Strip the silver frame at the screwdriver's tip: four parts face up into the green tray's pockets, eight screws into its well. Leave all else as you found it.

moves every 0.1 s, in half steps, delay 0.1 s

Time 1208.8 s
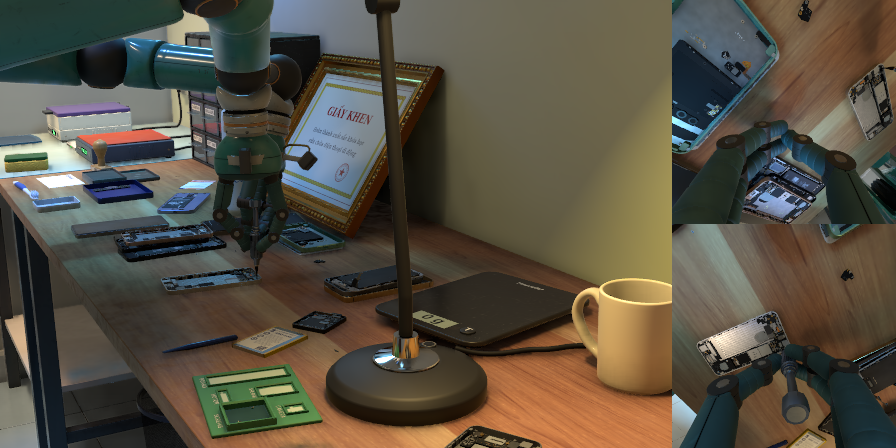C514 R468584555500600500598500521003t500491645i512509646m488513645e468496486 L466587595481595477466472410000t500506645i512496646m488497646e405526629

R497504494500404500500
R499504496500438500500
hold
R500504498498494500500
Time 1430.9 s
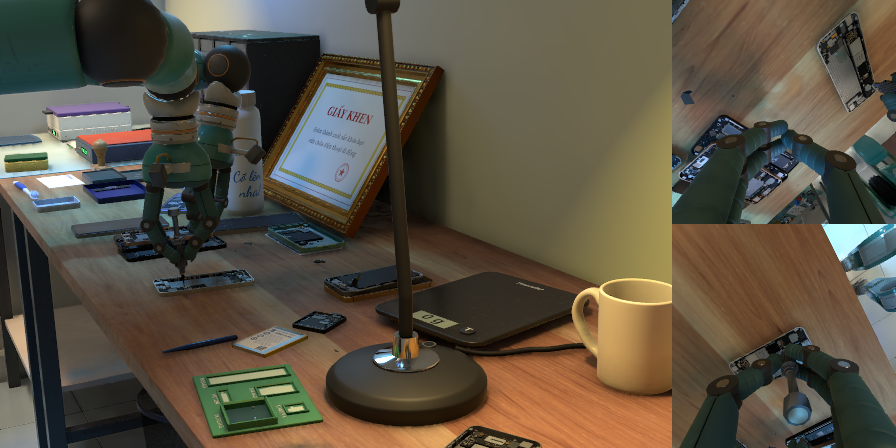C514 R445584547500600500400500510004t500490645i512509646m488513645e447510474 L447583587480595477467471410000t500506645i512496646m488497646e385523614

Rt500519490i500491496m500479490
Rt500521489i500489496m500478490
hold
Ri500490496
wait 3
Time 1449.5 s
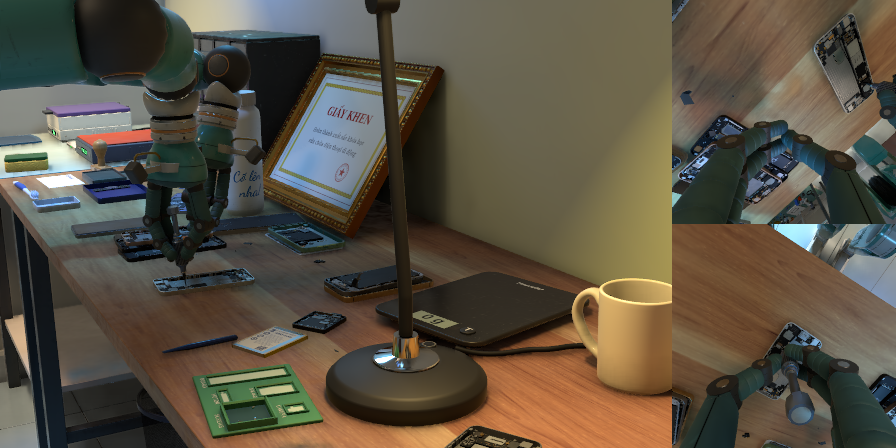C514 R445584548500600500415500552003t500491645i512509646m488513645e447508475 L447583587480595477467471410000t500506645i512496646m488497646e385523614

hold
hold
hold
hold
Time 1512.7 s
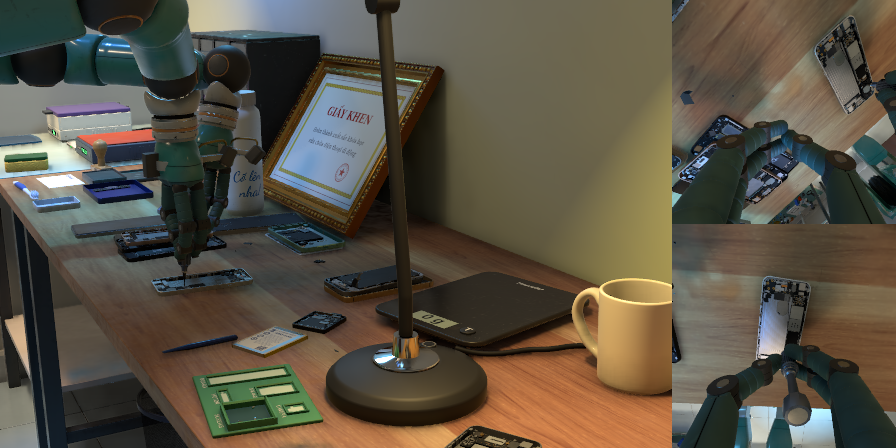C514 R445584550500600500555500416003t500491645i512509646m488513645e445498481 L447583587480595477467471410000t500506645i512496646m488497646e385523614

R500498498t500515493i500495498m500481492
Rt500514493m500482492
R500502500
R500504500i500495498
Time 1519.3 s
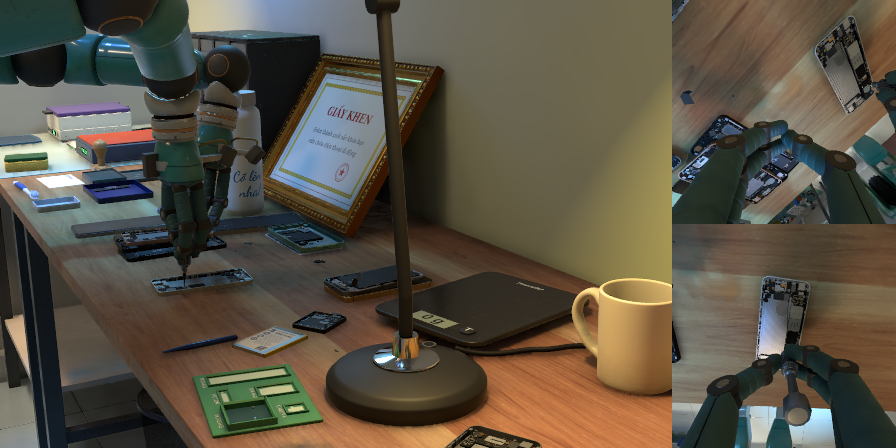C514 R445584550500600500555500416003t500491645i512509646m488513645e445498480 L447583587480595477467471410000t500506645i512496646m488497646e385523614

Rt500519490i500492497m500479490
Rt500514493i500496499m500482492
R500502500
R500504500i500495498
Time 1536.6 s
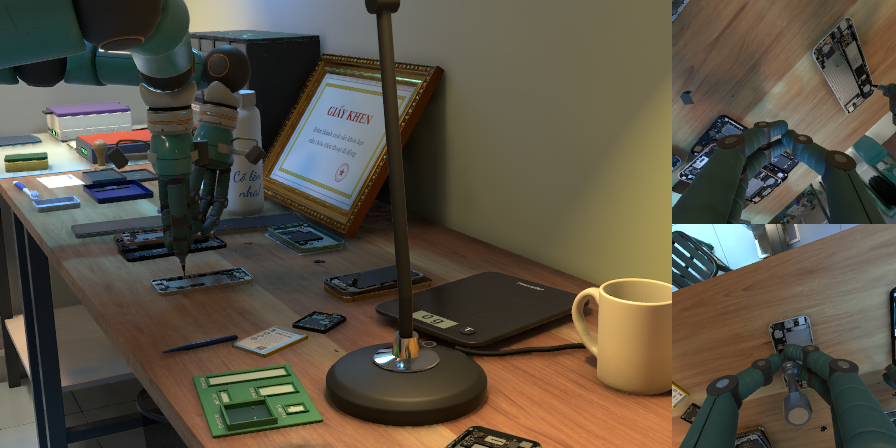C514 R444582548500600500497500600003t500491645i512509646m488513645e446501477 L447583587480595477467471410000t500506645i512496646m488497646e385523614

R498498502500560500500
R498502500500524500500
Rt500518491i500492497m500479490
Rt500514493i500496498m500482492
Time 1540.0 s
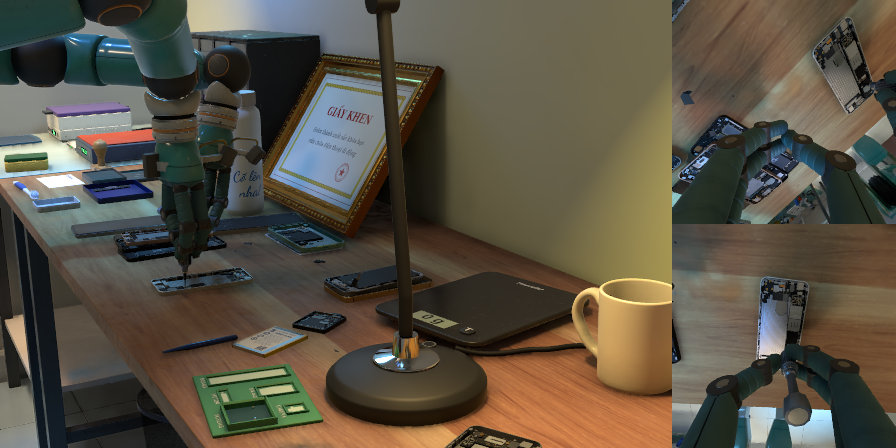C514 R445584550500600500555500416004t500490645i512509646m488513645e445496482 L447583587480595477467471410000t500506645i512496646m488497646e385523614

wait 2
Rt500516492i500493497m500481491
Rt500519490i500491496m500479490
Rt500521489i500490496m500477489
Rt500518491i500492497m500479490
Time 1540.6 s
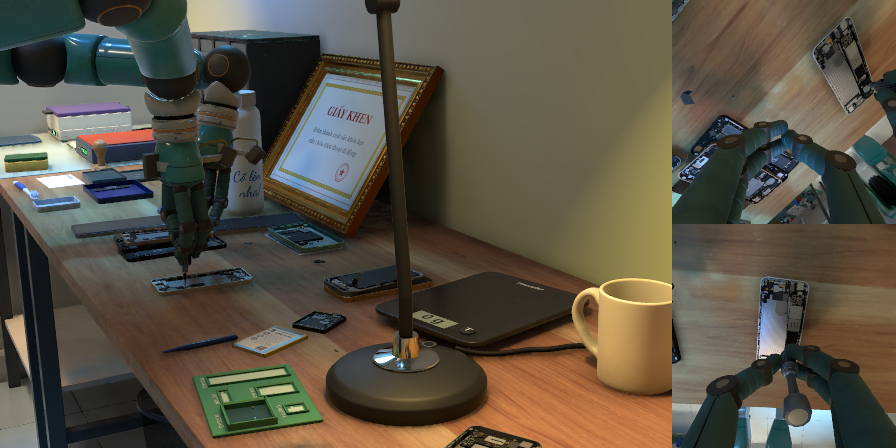C514 R445585550500600500555500416003t500491645i512509646m488513645e445496482 L447583587480595477467471410000t500506645i512496646m488497646e385523614

Rt500520489i500490496m500478489
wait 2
Rt500518491i500492497m500479490
Rt500514493i500496498m500482492
Rt500516492i500494498m500481491
Rt500518491i500492497m500479490
R500498500t500521489i500490496m500477489
R500494500
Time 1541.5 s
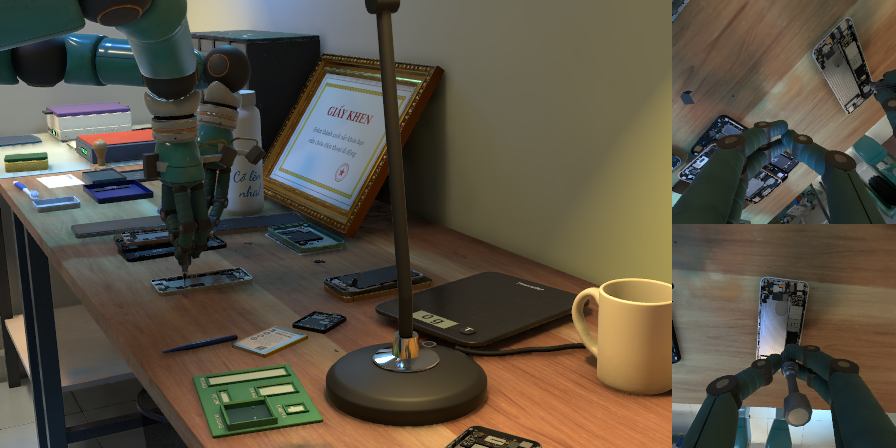C514 R445584550500600500555500416003t500491645i512509646m488513645e445496482 L447583587480595477467471410000t500506645i512496646m488497646e385523614

R500492500t500518491i500492497m500479490
Rt500514493i500496498m500482492
hold
R500500498
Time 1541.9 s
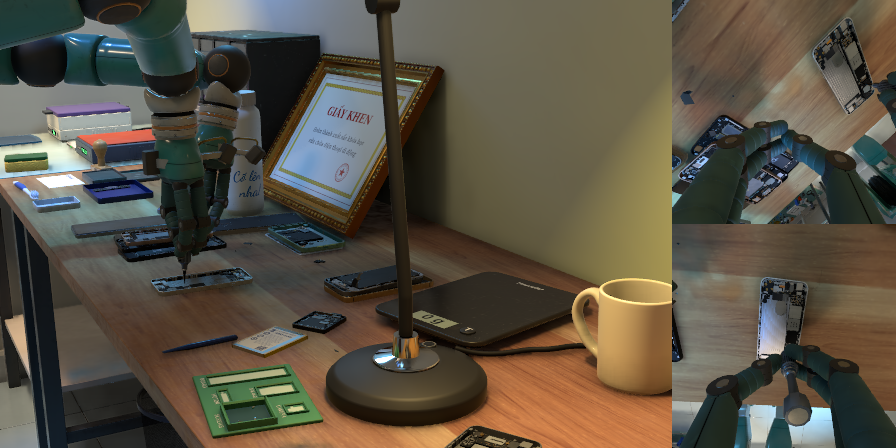C514 R445583550500600500555500416004t500490645i512509646m488513645e444495482 L447583587480595477467471410000t500506645i512496646m488497646e385523614

Ri500495498
R500502498
R500504500
R500504500
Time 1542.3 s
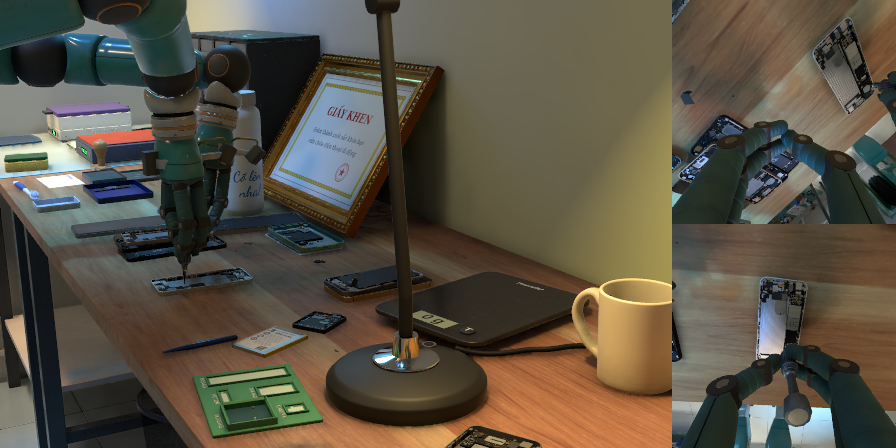C514 R445584550500600500555500416004t500490645i512509646m488513645e445496481 L447583587480595477467471410000t500506645i512496646m488497646e385523614

R500504500
R500504500
R500504500
hold
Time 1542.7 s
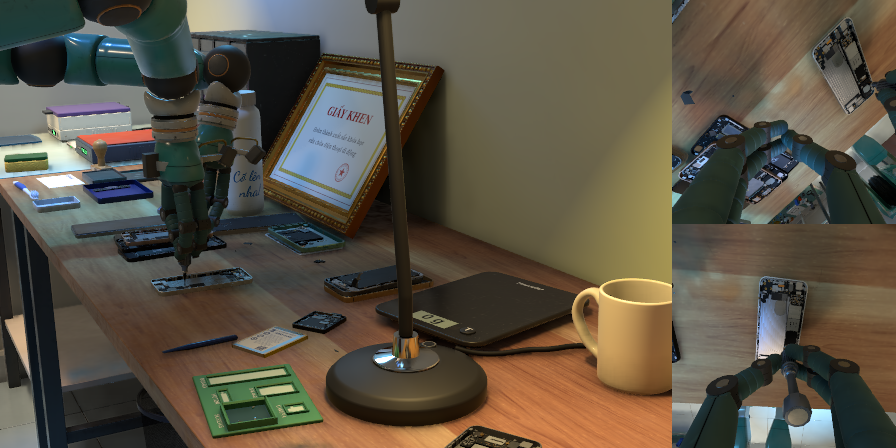C514 R445584550500600500555500417004t500490645i512509646m488513645e445496481 L447583587480595477467471410000t500506645i512496646m488497646e385523614

Rt500516492i500493498m500481491
Rt500518491i500491497m500479490
Rt500521489i500490496m500477489
hold
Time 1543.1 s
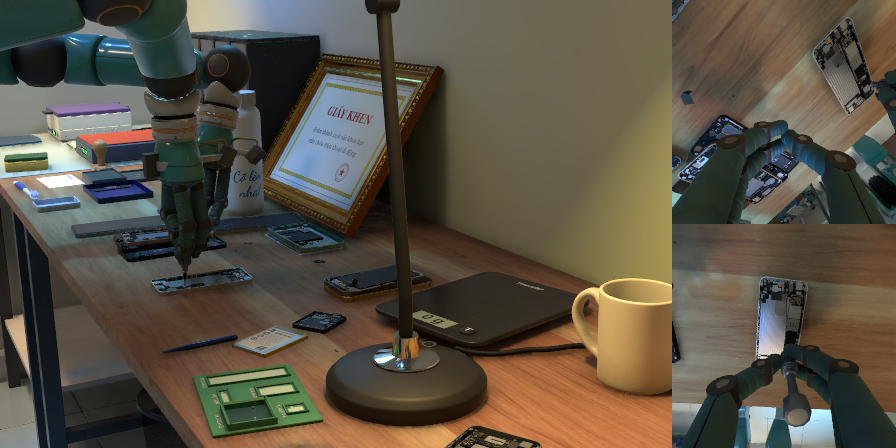C514 R445584550500600500555500417003t500491645i512509646m488513645e445496481 L447583587480595477467471410000t500506645i512496646m488497646e385523614

hold
hold
hold
hold
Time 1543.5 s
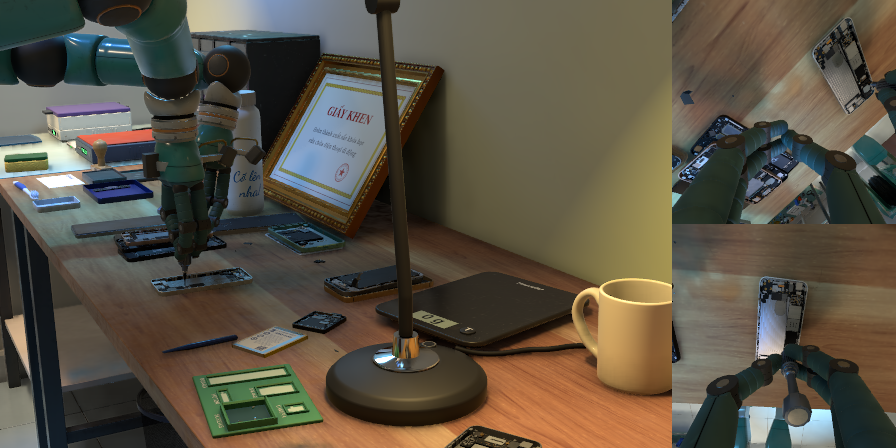C514 R445584550500600500555500417003t500491645i512509646m488513645e445496481 L447583587480595477467471410000t500506645i512496646m488497646e385523614

hold
hold
hold
hold
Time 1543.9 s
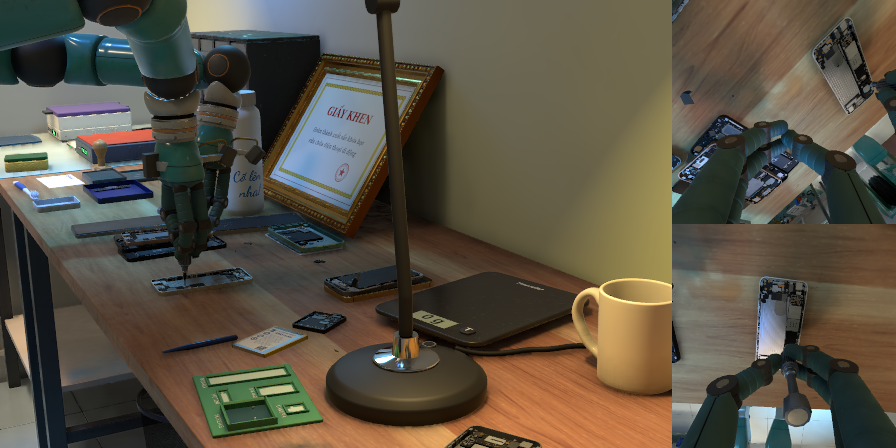C514 R445584550500600500555500417003t500491645i512509646m488513645e445496481 L447583587480595477467471410000t500506645i512496646m488497646e385523614

R500500500
R500498500
R500498500
Rt500515493i500495498m500481492
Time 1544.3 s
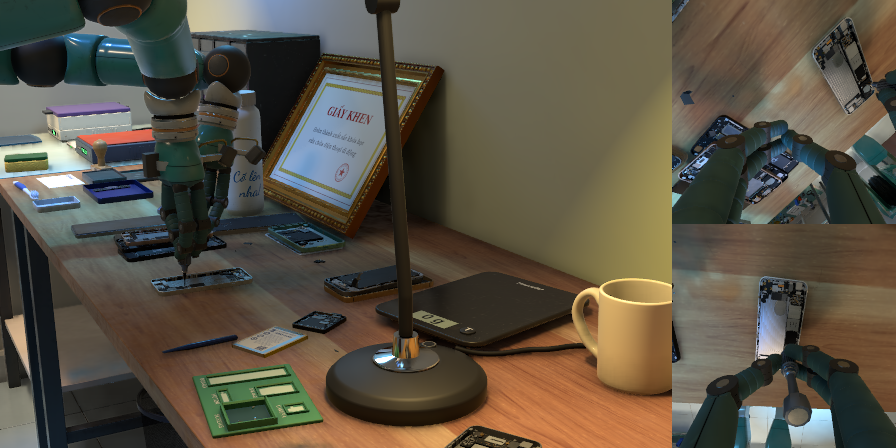C514 R445584550500600500555500417003t500491645i512509646m488513645e445496481 L447583587480595477467471410000t500506645i512496646m488497646e385523614

Rt500514493i500496498m500482492
R500502500
R500504500i500495498
hold
Rt500515493i500494498
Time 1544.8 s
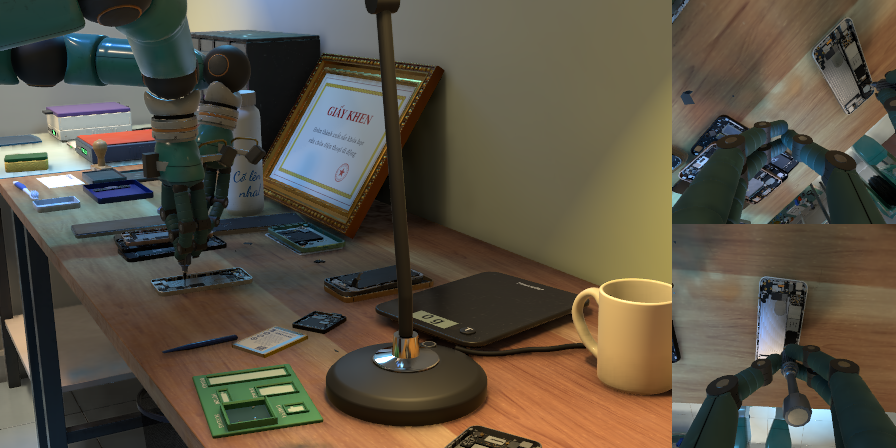C514 R445584550500600500555500416004t500490645i512509646m488513645e445496481 L447583587480595477467471410000t500506645i512496646m488497646e385523614

R500504498t500517491i500492497m500480490
Rt500515493i500494498m500481492
Rt500517491i500493497m500480490
Rt500520490i500491497m500478490
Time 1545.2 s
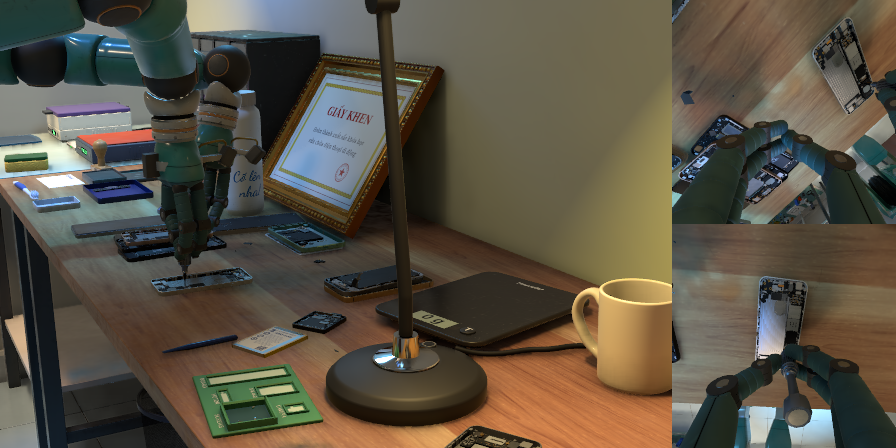C514 R445584550500600500555500417003t500490645i512509646m488513645e445496481 L447583587480595477467471410000t500506645i512496646m488497646e385523614

Rt500521489i500490496m500477489
hold
hold
hold
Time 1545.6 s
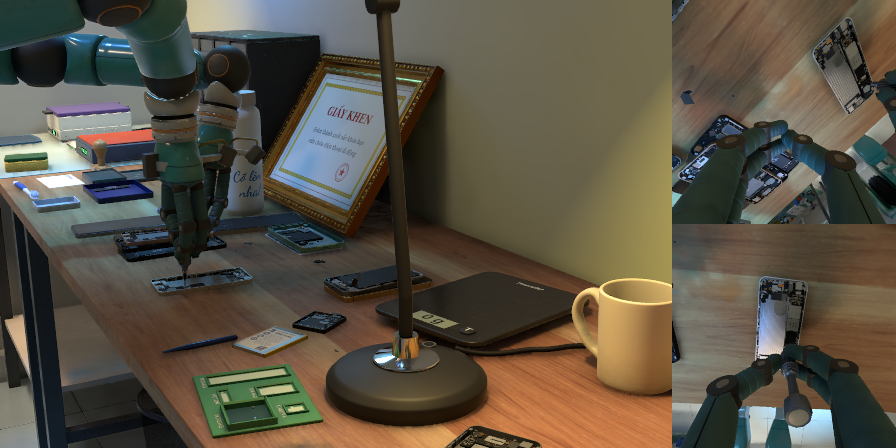C514 R445584550500600500555500416003t500491645i512509646m488513645e445496481 L447583587480595477467471410000t500506645i512496646m488497646e385523614

hold
hold
hold
hold
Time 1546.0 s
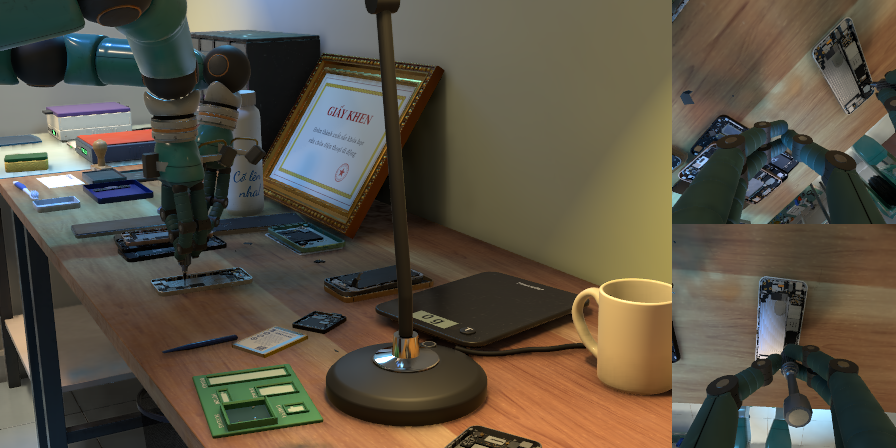C514 R445584550500600500555500416003t500491645i512509646m488513645e445496481 L447583587480595477467471410000t500506645i512496646m488497646e385523614

R500502500
R500498500
R498494500
Rt500518491i500492497m500479490
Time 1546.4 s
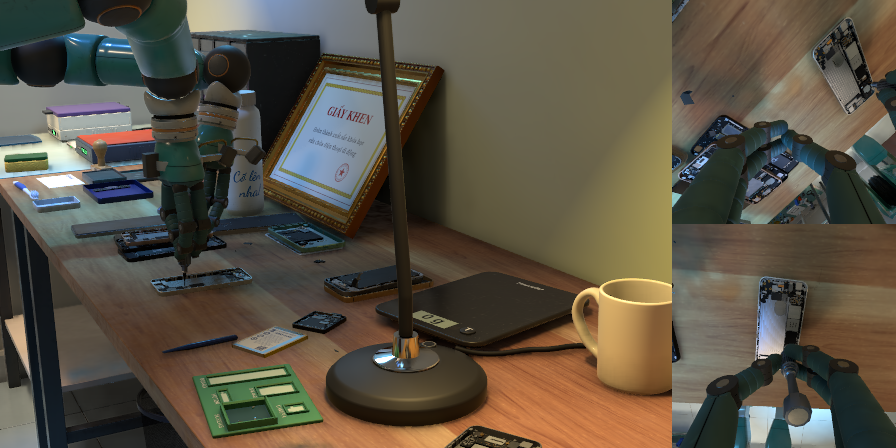C514 R445584550500600500555500416003t500491645i512509646m488513645e445496481 L447583587480595477467471410000t500506645i512496646m488497646e385523614

R500496500t500514493i500496498m500482492
hold
R500500500
Ri500495498
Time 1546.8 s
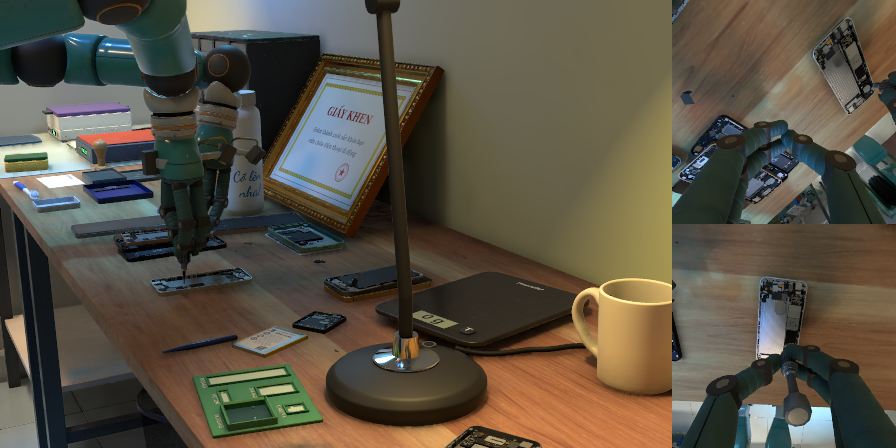C514 R445583550500600500555500416004t500490645i512509646m488513645e445496481 L447583587480595477467471410000t500506645i512496646m488497646e385523614

R498504500
hold
R500504500
R500504500
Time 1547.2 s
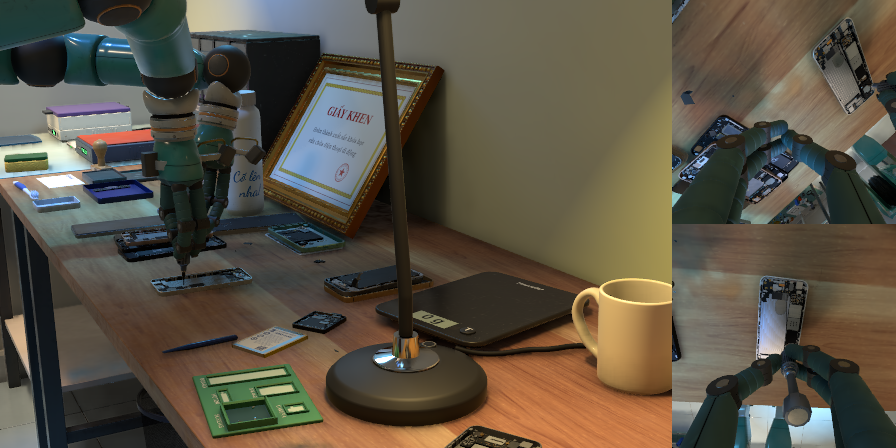C514 R445584550500600500555500416004t500490645i512509646m488513645e445496481 L447583587480595477467471410000t500506645i512496646m488497646e385523614

R500504500
hold
Rt500516492i500493497m500481491
Rt500518491i500491497m500479490
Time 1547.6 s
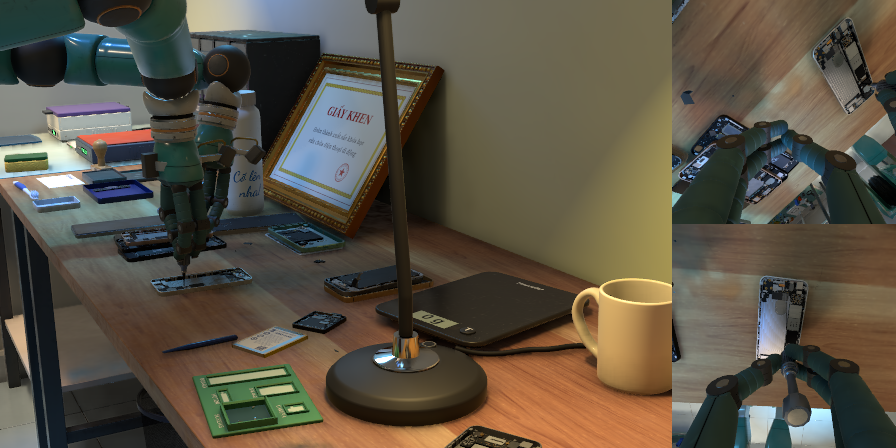C514 R445584550500600500555500416004t500490645i512509646m488513645e445496481 L447583587480595477467471410000t500506645i512496646m488497646e385523614

Rt500521489i500490496m500477489
hold
hold
hold
hold
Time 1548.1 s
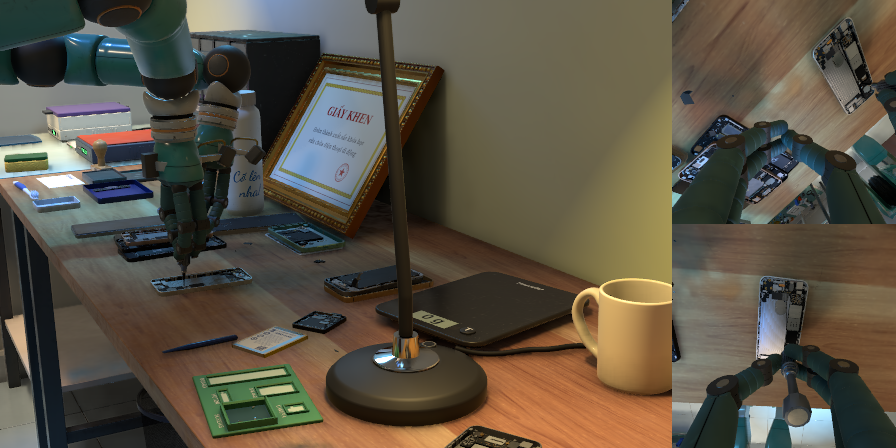C514 R445584550500600500555500416003t500491645i512509646m488513645e445496481 L447583587480595477467471410000t500506645i512496646m488497646e385523614

hold
hold
hold
hold
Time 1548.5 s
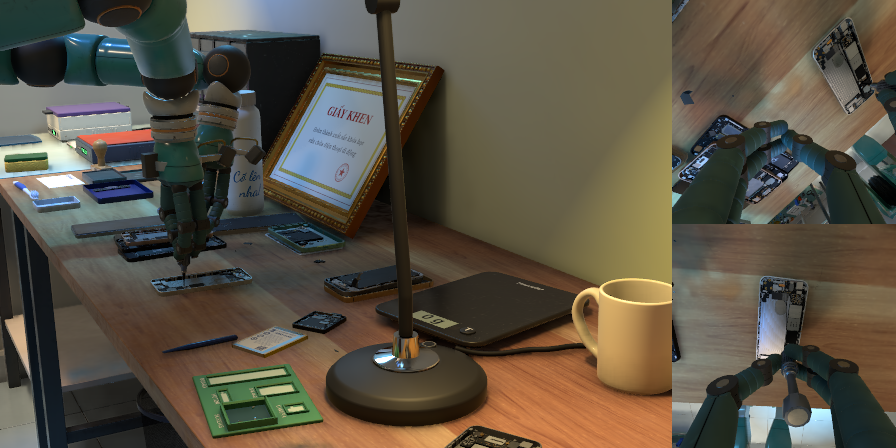C514 R445584550500600500555500417003t500491645i512509646m488513645e445496481 L447583587480595477467471410000t500506645i512496646m488497646e385523614

hold
hold
R500500500
R500498500
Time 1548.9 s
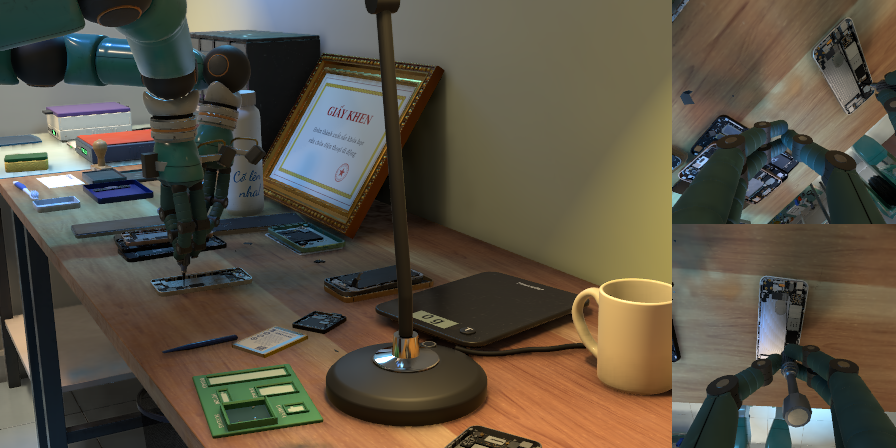C514 R445584550500600500555500417003t500491645i512509646m488513645e445496481 L447583587480595477467471410000t500506645i512496646m488497646e385523614

hold
Rt500515493i500494498m500481492
R502500500t500514493i500495498m500482492
R502502500
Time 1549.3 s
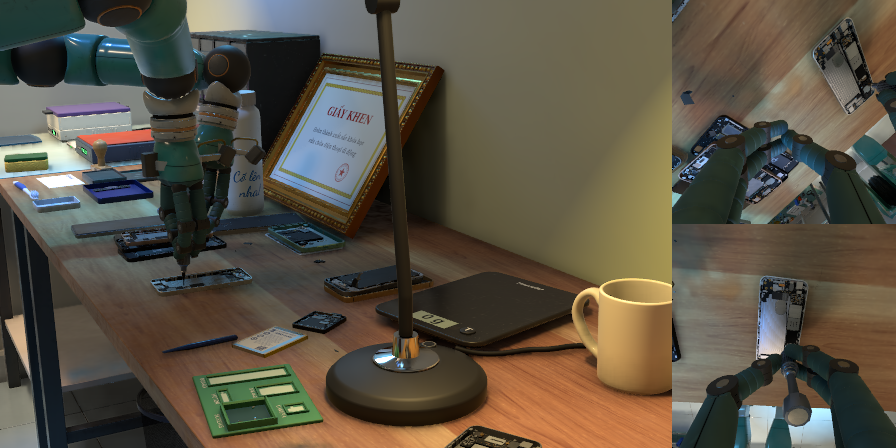C514 R445584550500600500555500417004t500490645i512509646m488513646e445496481 L447583587480595477467471410000t500506645i512496646m488497646e385523614

R500504500
hold
R500504498t500515493
Rt500517492i500492497m500480491
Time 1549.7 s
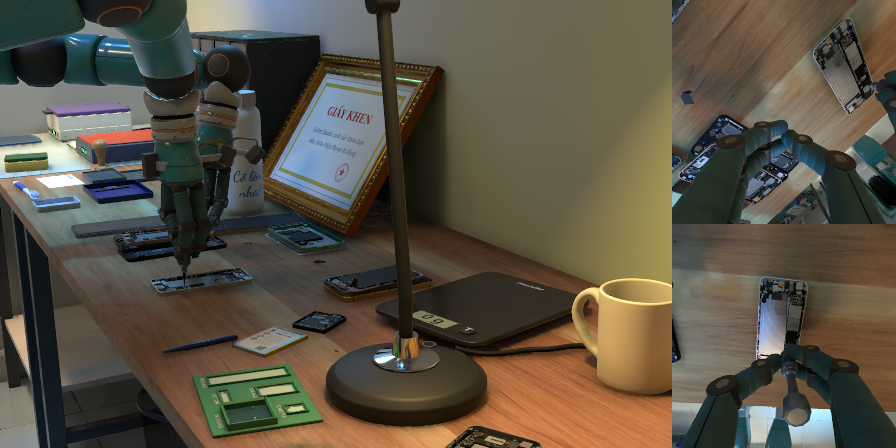C514 R445584550500600500555500416004t500490645i512509646m488513645e445496481 L447583587480595477467471410000t500506645i512496646m488497646e385523614

Rt500520490i500491496m500478490
Rt500521489i500490495m500477489
hold
R500504500t500520489i500490496
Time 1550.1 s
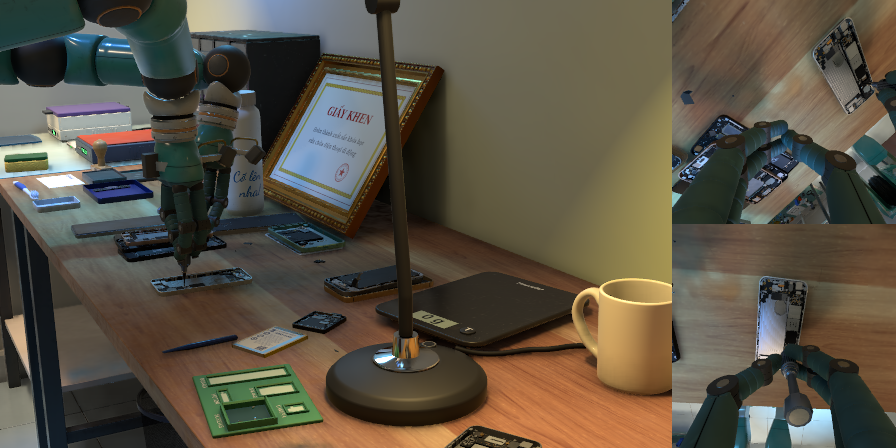C514 R445584550500600500555500416003t500491645i512509646m488513645e445496481 L447583587480595477467471410000t500506645i512496646m488497646e385523614

hold
hold
hold
hold
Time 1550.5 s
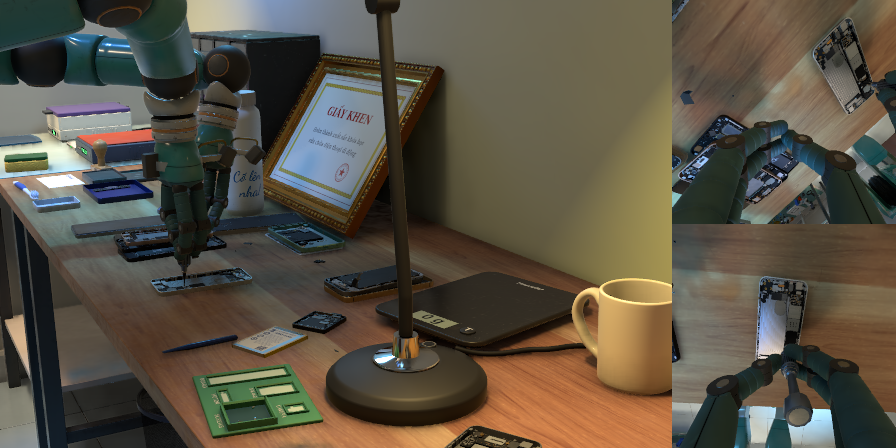C514 R445584550500600500555500416003t500491645i512509646m488513645e445496481 L447583587480595477467471410000t500506645i512496646m488497646e385523614

hold
hold
hold
hold
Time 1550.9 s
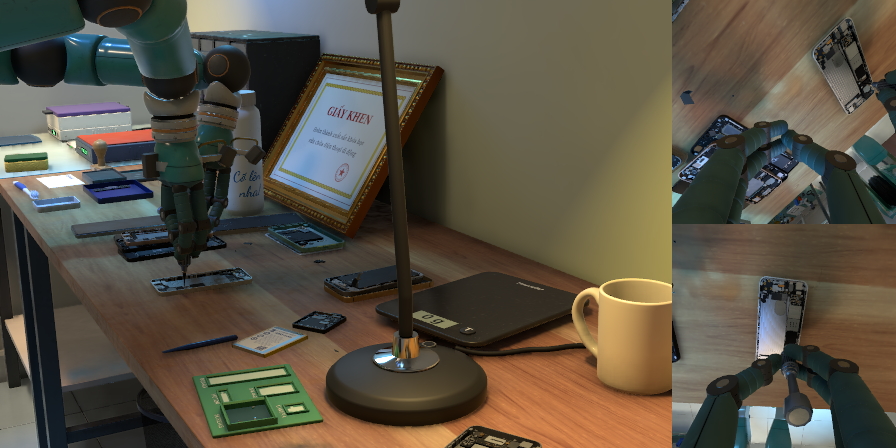C514 R445584550500600500555500416003t500491645i512509646m488513645e445496481 L447583587480595477467471410000t500506645i512496646m488497646e385523614

R498504500500470500500e499496504
R498504500498440500500
R496504501498416500500
R496504499500404500500
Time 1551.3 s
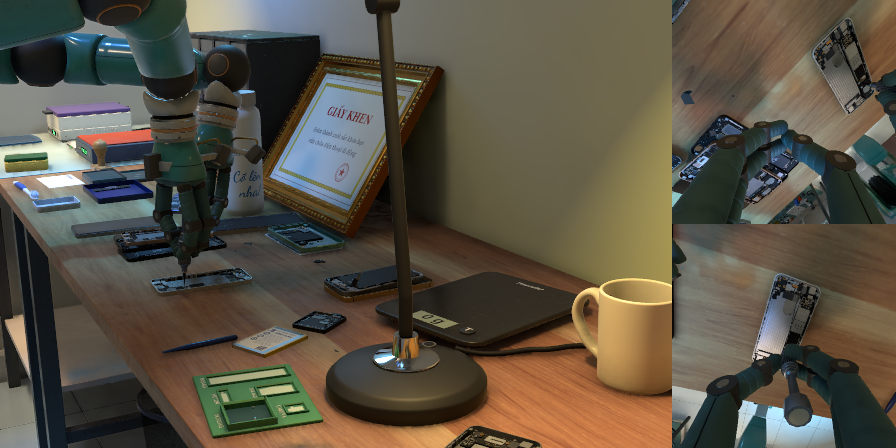C514 R444584550500600500582500442003t500491645i512509646m488513645e445497482 L447583587480595477467471410000t500506645i512496646m488497646e385523614

R495504497500398500500e503508493
R497504496498396500500
R498504498498396500500
R497504496500396500500e503510493
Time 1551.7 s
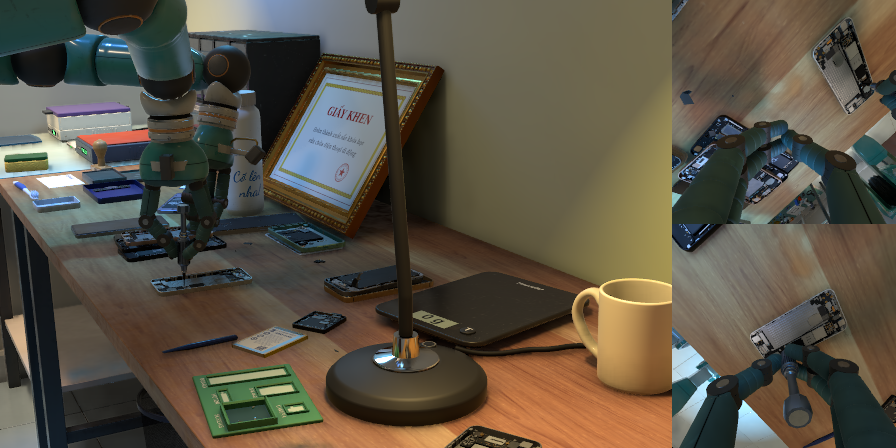C514 R444584550500600500600500504003t500491645i512509646m488513645e445498481 L447583587480595477467471410000t500506645i512496646m488497646e385523614

R497504496500396500500
R497504496498404500500
R499504496498438500500
R500504498
